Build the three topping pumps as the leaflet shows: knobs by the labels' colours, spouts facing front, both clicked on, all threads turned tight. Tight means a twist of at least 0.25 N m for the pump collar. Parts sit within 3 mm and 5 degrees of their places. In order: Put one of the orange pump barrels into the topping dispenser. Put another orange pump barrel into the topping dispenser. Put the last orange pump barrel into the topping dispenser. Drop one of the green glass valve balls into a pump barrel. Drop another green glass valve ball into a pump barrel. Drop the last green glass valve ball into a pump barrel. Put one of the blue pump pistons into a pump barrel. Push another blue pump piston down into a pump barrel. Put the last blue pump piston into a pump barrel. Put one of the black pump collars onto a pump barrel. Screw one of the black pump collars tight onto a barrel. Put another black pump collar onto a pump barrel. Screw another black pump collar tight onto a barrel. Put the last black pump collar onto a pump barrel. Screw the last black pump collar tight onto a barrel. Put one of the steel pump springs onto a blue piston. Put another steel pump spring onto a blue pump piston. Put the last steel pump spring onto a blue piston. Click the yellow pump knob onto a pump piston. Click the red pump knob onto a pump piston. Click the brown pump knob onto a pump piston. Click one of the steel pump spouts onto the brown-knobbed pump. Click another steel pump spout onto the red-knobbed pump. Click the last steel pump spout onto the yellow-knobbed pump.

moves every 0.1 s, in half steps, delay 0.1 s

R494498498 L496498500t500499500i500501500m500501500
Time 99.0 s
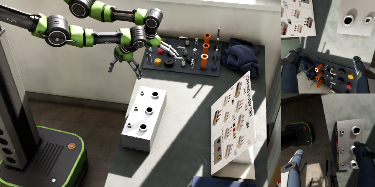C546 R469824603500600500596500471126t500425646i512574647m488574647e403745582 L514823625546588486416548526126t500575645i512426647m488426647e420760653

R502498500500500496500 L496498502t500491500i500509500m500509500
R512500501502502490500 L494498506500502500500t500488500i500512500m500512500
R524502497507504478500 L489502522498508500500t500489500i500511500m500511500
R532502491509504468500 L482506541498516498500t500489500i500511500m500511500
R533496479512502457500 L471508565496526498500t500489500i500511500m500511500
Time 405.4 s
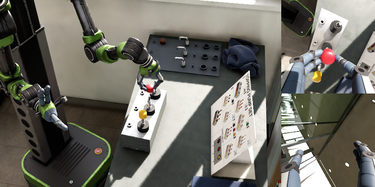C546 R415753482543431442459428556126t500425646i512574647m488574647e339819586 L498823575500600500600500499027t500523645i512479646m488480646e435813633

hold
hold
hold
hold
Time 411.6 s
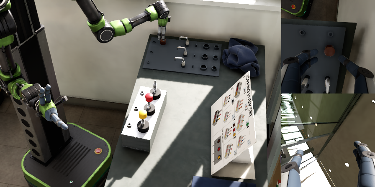C546 R416753483544431443459428556126t500425646i512574647m488574647e339819586 L519868732500600499523501597051t500535646i512466647m488466646e438816677

hold
hold
L498498500500500500500
L498500500t500496500i500504500m500504500
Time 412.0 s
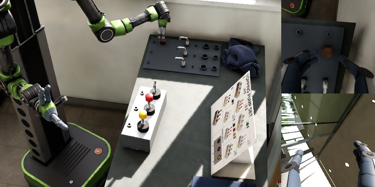C546 R416753482543431443459428556126t500425646i512574647m488574647e339819586 L520869733500600500522500597051t500535646i512466647m488466646e439816677

L498514500t500495500i500505500m500505500
L498532499t500495500i500505500
L498544499t500495500i500505500m500505500
L498548499t500495500i500505500m500505500
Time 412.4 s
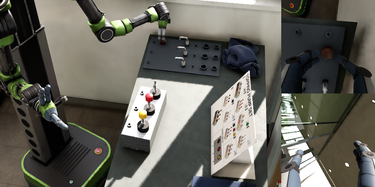C546 R416753482543431443459428556126t500425646i512574647m488574647e339819586 L520873733500600500522500597041t500529646i512471647m488471646e439816677

L498534499t500495500i500505500m500505500
Lt500495500i500505500m500504500
L500506500t500495500i500505500m500504500
Lt500495500i500505500m500504500
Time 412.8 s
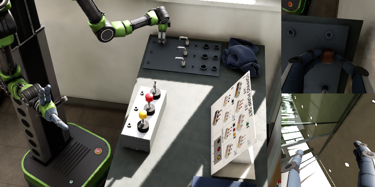C546 R416753482544431443459428556126t500425646i512574647m488574647e339819586 L520878733500600500522500597031t500524646i512476647m488476646e439816677

Lt500497499i500502500m500501500
Lt500492497i500506498m500506498
Lt500486495i500510497m500510497
Lt500485495i500512496m500511497
Lt500485495i500512496m500512497
hold
L496494499
L496478491500502500500
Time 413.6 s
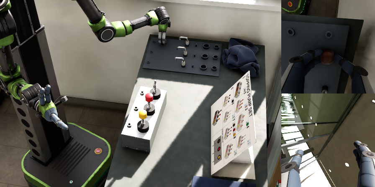C546 R415753482543431443459428556126t500425646i512574647m488574647e339819586 L520878733500600500522500597027t500522645i512478646m488477646e439816677

L494456477500504500500
L493438446500510500500
L488428414500516500500
L484428391500520500500
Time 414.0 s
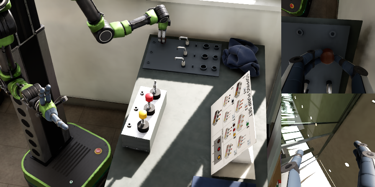C546 R416753483543431443459428556126t500425646i512574647m488574647e339819586 L519872728500600500525500597027t500522645i512478646m488477646e437816675

L483430377500524500500
L484432372500526500500
L483434370498528500500
L483434370498530500500
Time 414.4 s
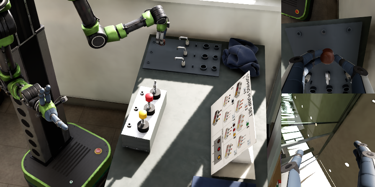C546 R415753482543431443459428556126t500425646i512574647m488574647e339819586 L517861709500600501538499593027t500522645i512478646m488477646e430819669

L483436370498530500500
L483438370498532500500
L483440368498532500500
L483442366498534500500
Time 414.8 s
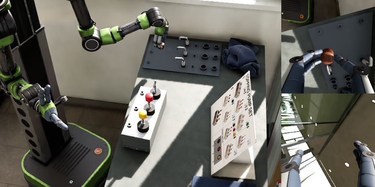C546 R415753482543431443459428556126t500425646i512574647m488574647e339819586 L515851688500600501553499585027t500522645i512478646m488477646e424820665

L485444366498536500500
L485444366498538500500
L485446366498538500500
L484450364498538500500
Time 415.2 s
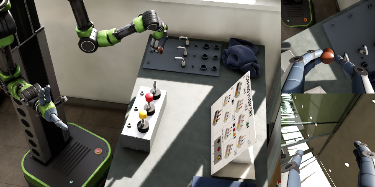C546 R415753482543431443459428556126t500425646i512574647m488574647e339819586 L512842667500600500568500573027t500522645i512478646m488477646e421820662

L484452364498538500500
L484454364498538500500
L484454362500540500500
L484456362500538500500
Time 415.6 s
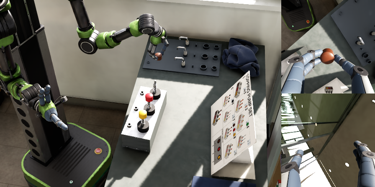C546 R415753482543431443459428556126t500425646i512574647m488574647e339819586 L510834645500600500582500557027t500522645i512478646m488477646e423820659

L484458362498538500500
L484460362498538500500
L484462362498538500500
L484464362498536500500
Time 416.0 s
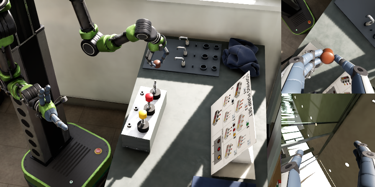C546 R415753482543431443459428556126t500425646i512574647m488574647e339819586 L508828623500600501592499538027t500522645i512478646m488477646e428819654

L483466366498534500500
L485480386498528500500
L487494413498520500500
L492504448
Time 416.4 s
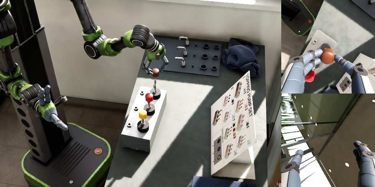C546 R415753482543431442459428556126t500425646i512574647m488574647e339819586 L505824603500600501598500521027t500522645i512478646m488477646e433817645

hold
hold
hold
L498498500
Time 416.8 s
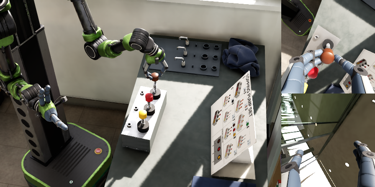C546 R415753482543431443459428556126t500425646i512574647m488574647e339819586 L505824598500600500598500518027t500522645i512478646m488477646e434816643

hold
L498500500
L499508502
L499518504
L499526504
L499528502
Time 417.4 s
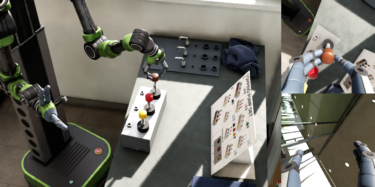C546 R415753482543431443459428556126t500425646i512574647m488574647e339819586 L504825598500600500598500518027t500522645i512478646m488477646e433816643

L499522502
hold
hold
hold
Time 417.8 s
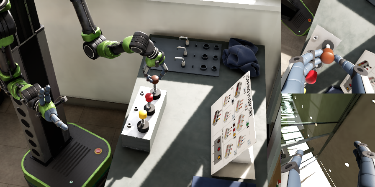C546 R415753482543431443459428556126t500425646i512574647m488574647e339819586 L505829598500600500598500518027t500522645i512478646m488477646e432817645

hold
L498510500t500482494i500515495m500515495
L498522500t500471486i500524490m500524490
L498530500t500465481i500529487m500529487
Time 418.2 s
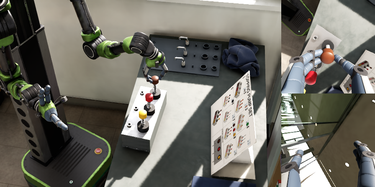C546 R415753482543431443459428556126t500425646i512574647m488574647e339819586 L505830598500600500598500518027t500522645i512478646m488478646e431817645

L498534500i500529487m500529487
L498536499i500530487
L496540501
L496540501
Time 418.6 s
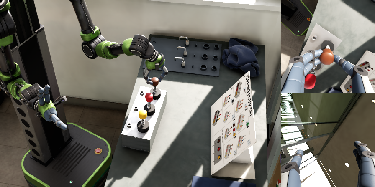C546 R415753482543430443458428556126t500425646i512574647m488574647e339819586 L505833598501600500598499518024t500520644i512478646m488478645e430817646

L496538501
hold
Lt500466482i500528489m500527489
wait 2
L498518500t500482493i500515496m500514496
L498502500t500500501i500501500m500501500
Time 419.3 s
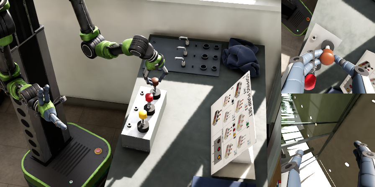C546 R414753483543430443458428556126t500425646i512574647m488574647e339819586 L505833598502600499598499518024t500520643i512479645m488479645e430818646

L498498500t500501500i500499500m500499500
L499494502t500502500i500498500m500498500
L499472504t500502500i500497500m500497500
L501450512t500503500i500497500m500497500
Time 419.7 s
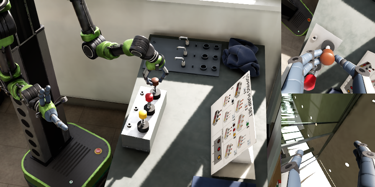C546 R416753482544431443459428556126t500425646i512574647m488574647e339819586 L505834598500600500598500518029t500524643i512477645m488477645e430818646

L513440544500492500500m500497500
L527446580500484500500t500501500
L541468612500474500500t500502501i500498501m500498501
L549488626500470500500t500503502i500497501m500497501
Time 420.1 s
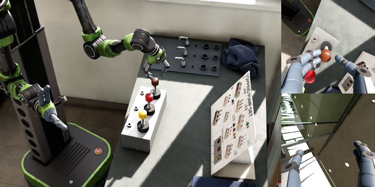C546 R415753482543431443458428556126t500425646i512574647m488574647e339819586 L507825605500600500597500523035t500526643i512474646m488473645e434817646

L550506634500468500500t500504502
L551516636502468500500t500503501i500498500
L549520636502468500500
L548524634502468500500i500499500m500499500
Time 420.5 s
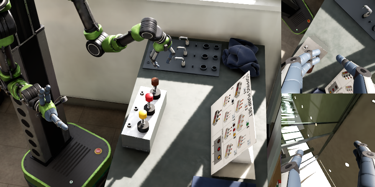C546 R415753482543431443459428556126t500425646i512574647m488574647e339819586 L515825623500600499593501537041t500530645i512471646m488471646e435817650

L548526634502470500500
L550528634502470500500
L550530634501470498500
L550532632501472498500
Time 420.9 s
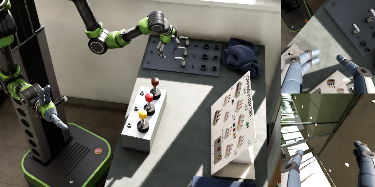C546 R415753482543431443459428556126t500425646i512574647m488574647e339819586 L523829644499600500585501553043t500531645i512471646m488470646e437817656

L548534632500472498500
L548534631500474500500
L548536631502474500500
L548540631502476500500
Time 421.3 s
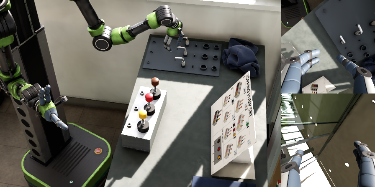C546 R415753482544431443459428556126t500425646i512574647m488574647e339819586 L532835665500600499576501565043t500531645i512471646m488470646e441816660

L548542631501478498500
L547544629501478498500
L547546629501480498500
L547548627502480500500
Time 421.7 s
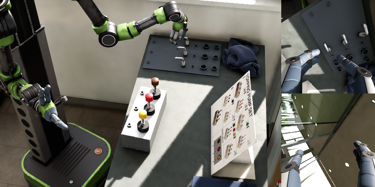C546 R415753482544431443459428556126t500425646i512574647m488574647e339819586 L540842686500600500567501574043t500531645i512471646m488470646e447814666

L547548627502482500500
L547548627501482498500
L547548627501484498500
L543550621500486498500
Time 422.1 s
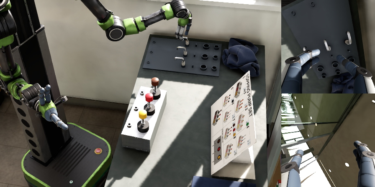C546 R416753482544431443459428556126t500425646i512574647m488574647e339819586 L549851709500600500558501582043t500531645i512471646m488470646e457808675

L536550598500490500500
L525546572502492500500
L514532542
L505516519501498498500
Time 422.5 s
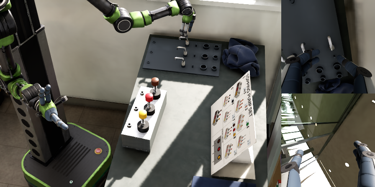C546 R416753483544431443459428556126t500425646i512574647m488574647e339819586 L555858723499600499553501585043t500531645i512471646m488470646e464803681

hold
hold
hold
hold
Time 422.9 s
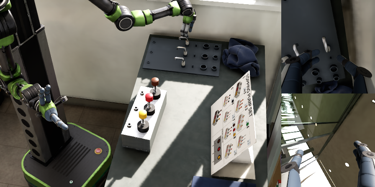C546 R415753482543431443459428556126t500425646i512574647m488574647e339819586 L555860726500600500552500585043t500531645i512471646m488470646e465802682

hold
hold
hold
L497496497
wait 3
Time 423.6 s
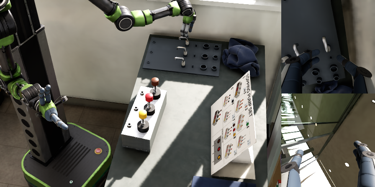C546 R416753483543431443459428556126t500425646i512574647m488574647e339819586 L556860725500600500552500585043t500531645i512471646m488470646e465802682

L498512500t500496500i500504500m500504500
L498530500t500495500
L498552500t500495500i500504500m500504500
L498568500t500495500i500504500m500504500
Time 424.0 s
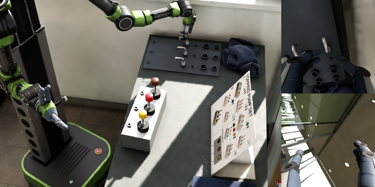C546 R416753483543431443459428556126t500425646i512574647m488574647e339819586 L556863725500600500552500585036t500527645i512474646m488473646e465802682

L498566500t500495500i500504500m500504500
L498556499t500495500i500504500m500504500
L498536499t500495500i500504500m500504500
Lt500495500i500504500m500504500
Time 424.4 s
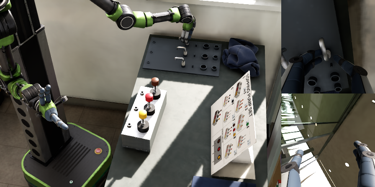C546 R416753483544431443459428556126t500425646i512574647m488574647e339819586 L556873726500600500552500585026t500521645i512478646m488478646e466801682

Lt500495500i500504500m500504500
Lt500495500i500504500m500504500
Lt500495500i500504500m500504500
Lt500501500i500504500m500504500
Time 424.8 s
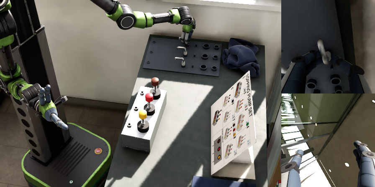C546 R415753482543431443459428556126t500425646i512574647m488574647e339819586 L556875726500600500552500585015t500515646i512483646m488482646e467800683

Lt500501500i500504500m500504500
Li500504500m500504500
Li500504500m500504500
Li500505500m500505500
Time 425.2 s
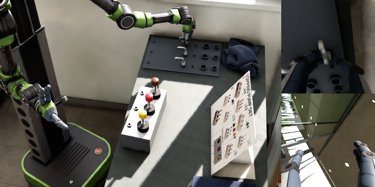C546 R416753483543431443459428556126t500425646i512574647m488574647e339819586 L556875726500600500552500585012t500516646i512487646m488486646e467800683

Lt500497499i500501500m500501500
R496490499e500492498 L498490500t500491497i500504498m500504498e502490500
R498476499e500476498 L498474500t500486494i500507496m500507496e502476500
R496456499e501460498 L498454500i500509496m500509496e500460500
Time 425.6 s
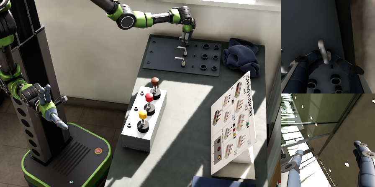C546 R416752482543431443459428556126t500425646i512574647m488574647e339819586 L556875725500600500552500585010t500515645i512488647m488488647e467800683

R496440499e503450495 L498436499t500488495i500510496m500510496e498450499
R496434499e505446495 L496430499e498446499
R496434499e503444495 L496432499t500489496e500444498
R496440499e501444498 L496438499e502442500
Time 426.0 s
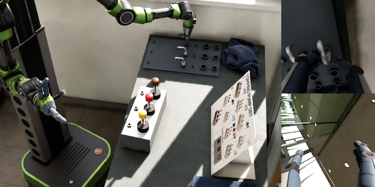C546 R416743482543431443459428556126t500425646i512574647m488574647e340812586 L556865726500600500552500585008t500513644i512488646m488488646e466793682

R496444499e500444500 L498442499e502442500
R496444499e500444500 L498442499e502442500
R496444499e500444500 L498442500e502442500
R496450499e499442502 L498448500e504440501
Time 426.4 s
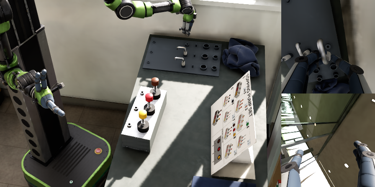C546 R416734482544431443459428556126t500425646i512574647m488574647e340803586 L556856725500600500552500585008t500514645i512488646m488488646e466784682

R496464499e495450505 L498462500e504448501
hold
L496492499
hold
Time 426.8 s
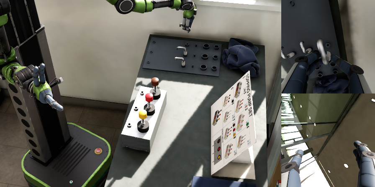C546 R415729482543431443459428556126t500425646i512574647m488574647e339795586 L556851726500600500552500585008t500514645i512488646m488488646e467776683

hold
L490482482500496500500
L476468460500494500500
L458462428500492500500
R496500499 L441462401500490500500
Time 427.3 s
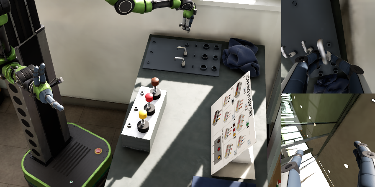C546 R416729483543431443459428556126t500425646i512574647m488574647e339795586 L555849723500600500551500586008t500514645i512488646m488488646e465778681

L433468382500490500500
L429472373500490500500
L426476370500492500500
L426478370500492500500
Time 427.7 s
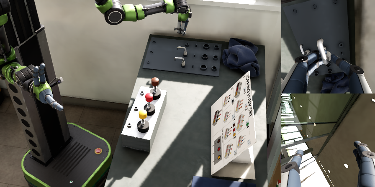C546 R416729482543431443459428556126t500425646i512574647m488574647e339795586 L544844704501600500546499589008t500514645i512488646m488488646e449788670

L426478370
L426480370499496502500
L426484370
L426486370
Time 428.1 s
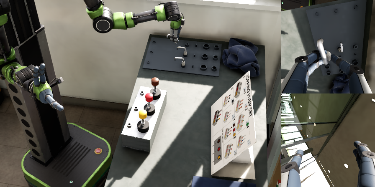C546 R416729482543431443459428556126t500425646i512574647m488574647e339795586 L534841686501600501543499590008t500514645i512488646m488488646e440792665

L428490369
L428492369500502500500
L428494369500504500500
L426496370498506500500
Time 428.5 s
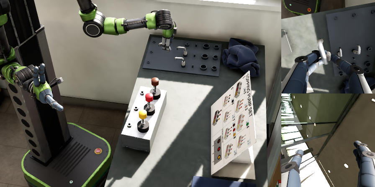C546 R416729482543431443459428556126t500425646i512574647m488574647e339795586 L522839665500600501543499590008t500514645i512488646m488488646e430795660

L426498370498508500500
L426502370499510502500
L428504369499512502500
L428508369499512502500
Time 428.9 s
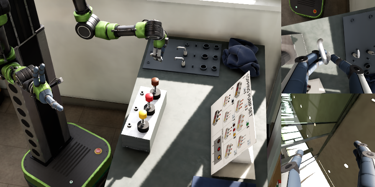C546 R415729482543431443459428556126t500425646i512574647m488574647e339795586 L511839644501600501547499588008t500514645i512488646m488488646e422796659

L428508369498514500500
L428510369498514500500
L428512371498514500500
L431514375498514500500
